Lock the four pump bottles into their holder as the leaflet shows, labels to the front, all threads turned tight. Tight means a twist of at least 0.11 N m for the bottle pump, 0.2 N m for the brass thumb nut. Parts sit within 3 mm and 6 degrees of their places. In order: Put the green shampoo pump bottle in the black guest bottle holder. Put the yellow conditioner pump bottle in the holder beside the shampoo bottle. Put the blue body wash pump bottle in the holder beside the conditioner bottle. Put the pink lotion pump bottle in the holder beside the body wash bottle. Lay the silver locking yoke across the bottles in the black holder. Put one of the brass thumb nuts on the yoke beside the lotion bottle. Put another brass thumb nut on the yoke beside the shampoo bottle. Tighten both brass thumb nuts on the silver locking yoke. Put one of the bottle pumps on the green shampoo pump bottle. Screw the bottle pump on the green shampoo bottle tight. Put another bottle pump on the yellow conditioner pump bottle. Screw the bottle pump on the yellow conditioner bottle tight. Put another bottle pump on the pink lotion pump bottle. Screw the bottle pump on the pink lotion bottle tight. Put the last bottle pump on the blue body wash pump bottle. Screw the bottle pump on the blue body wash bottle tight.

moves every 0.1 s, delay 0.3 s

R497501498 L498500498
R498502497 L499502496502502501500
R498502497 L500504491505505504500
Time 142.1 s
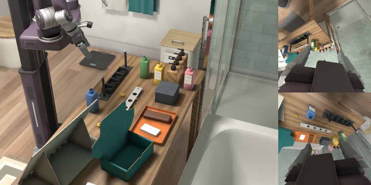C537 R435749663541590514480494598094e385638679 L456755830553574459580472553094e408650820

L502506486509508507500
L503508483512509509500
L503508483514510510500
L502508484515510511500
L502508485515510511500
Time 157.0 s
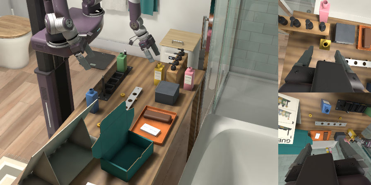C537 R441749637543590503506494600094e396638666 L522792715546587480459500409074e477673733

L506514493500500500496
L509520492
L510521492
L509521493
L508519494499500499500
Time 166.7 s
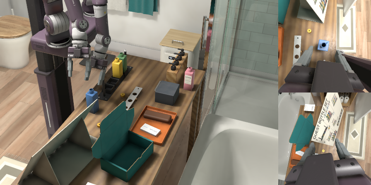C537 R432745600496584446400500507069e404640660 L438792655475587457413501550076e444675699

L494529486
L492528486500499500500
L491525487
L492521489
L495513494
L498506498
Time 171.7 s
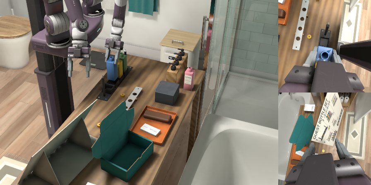C537 R432745600496584446400500507069e405639659 L458794707481586453407500537048e468674730

L498520499
L497519499
L497517499
L497510499
hold
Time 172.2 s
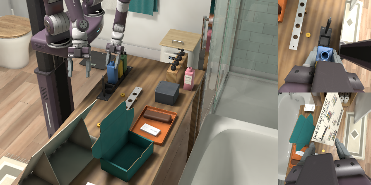C537 R432745600496584446400500507069e405639659 L459803707481587454407499538048e471682729

hold
L497502499500500500510
L497501499500500500509
hold
hold
hold
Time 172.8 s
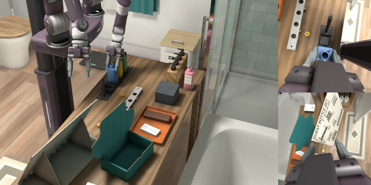C537 R432745600496584446400500507069e405639659 L459806707481587454407500537057e473687728

hold
L497488498
L500476497500498500503
Re505503501 L511468494501491499500e508485510
Re505503501 L525469491502482499505e501469515
L541477487503471500500
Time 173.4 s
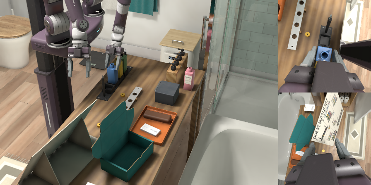C537 R432745600496584446400500507069e405639659 L459803707481587454407500537057e472685728

L552487485503464500507
L557494484503461500500
L559495484503461500500
L558495486503462501500
L557496488503464501504
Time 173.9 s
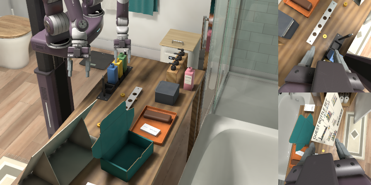C537 R432744600496584446400500507069e404640660 L478791702502589454400499494064e468671731

L556497490503467501500
L555498491502470501500
L555499492502474501500
L552500494502478500504
L540501496502485500500
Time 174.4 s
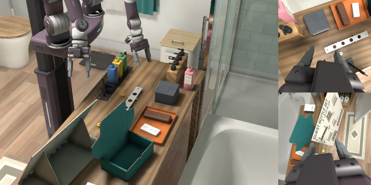C537 R432745600496584446400500507069e404640660 L509789696525591468423498436068e471670728

L526501498501491500500
L518503500500494499500
Re508502497 L515504500500495499500e525509496
L515503497501494498500
L533501500501493499500
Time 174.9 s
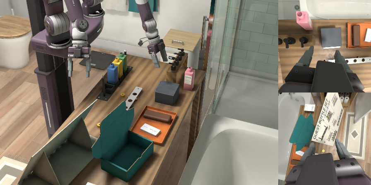C537 R432745600496584446400500507069e404640660 L532788694530593478444499417072e481673725

Re508501497 L547503506501491499503e526530510
L551506513500492500500
L545509514499495500500
L539503514500497498500
L525504512
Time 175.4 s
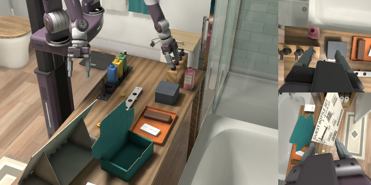C537 R432745600496584446400500507069e405639660 L551789696533593483455500411075e491677724

L512502507
hold
hold
hold
hold
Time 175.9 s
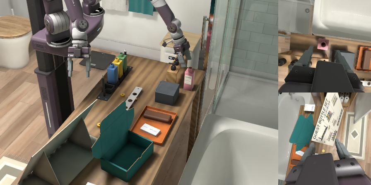C537 R432745600496584446400500507069e404640660 L566791702534593484458500409075e497687730

hold
L498500500
L498499500
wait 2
L498500500
hold
L499504500500499500497
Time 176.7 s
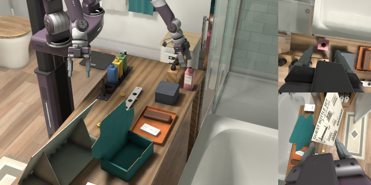C537 R432745600496584446400500507069e404640660 L567791702534593484458500409075e497687730

L502511500
L505518500501499500500
L507522499
L507524497
L506523497500500500500
L504520497
L503517497
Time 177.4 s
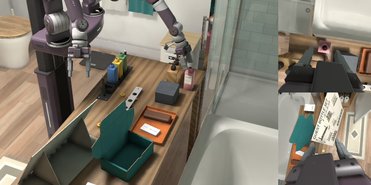C537 R432745600496584446400500507069e404640660 L569798702534593485459500409072e500695730

L500513498
L498506499
hold
hold
L497499500500500500463
